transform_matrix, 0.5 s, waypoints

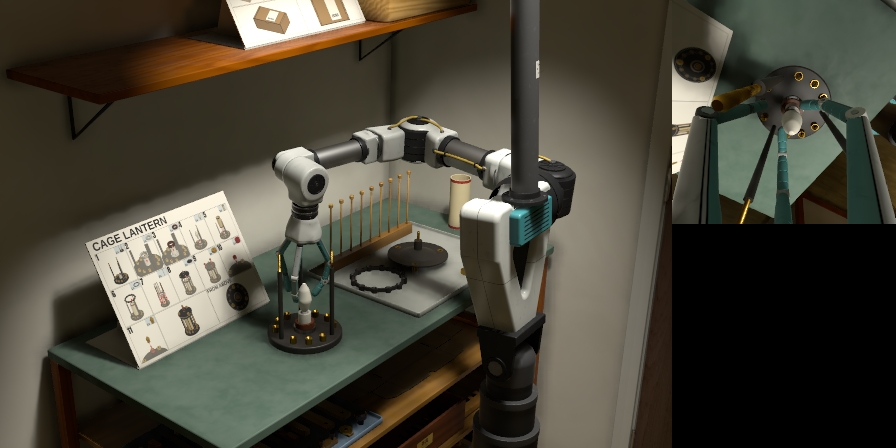R 509 80 108, 9 -1 -100, -99 5 -9, 49, tips 0 -34 199, 30 17 199, -23 10 198. Base. Camera -777 1592 1108, 57 -73 -38, -79 -61 0
matrix: -0.055 -0.994 0.093 0.509 -0.998 0.054 -0.009 0.080 0.004 -0.094 -0.996 0.108; gripper: 0.049; thumb: 0.000 -0.034 0.199; index: 0.030 0.017 0.199; middle: -0.023 0.010 0.198
base: 0.000 0.000 0.000

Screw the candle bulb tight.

matrix: 0.717 -0.695 0.054 0.501 -0.691 -0.719 -0.079 0.064 0.093 0.019 -0.995 0.109; gripper: 0.055; middle: -0.030 0.017 0.200
